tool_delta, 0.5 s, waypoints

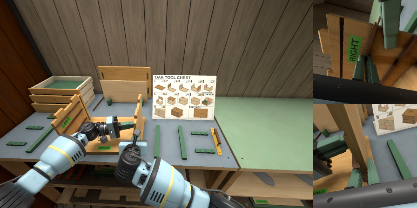R -97 487 394, -2 43 90, 100 4 0, 12. L -117 451 445, 97 3 25, -3 100 1, 5. Base. Head 2 36. Camera 589, 0 59 81, 100 0 0

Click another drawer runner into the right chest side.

R500498500501500500488 L495500505500500500495 B500500500
